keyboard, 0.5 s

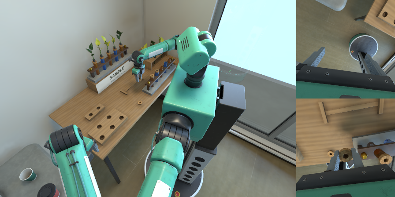R -73 829 948, -1 100 0, 55 0 83, 32. L -240 630 212, 0 100 0, 35 0 94, 110. Base. Camera 1852, 0 75 66, 100 0 0

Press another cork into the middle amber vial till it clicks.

R> d83 r17 w86 x10
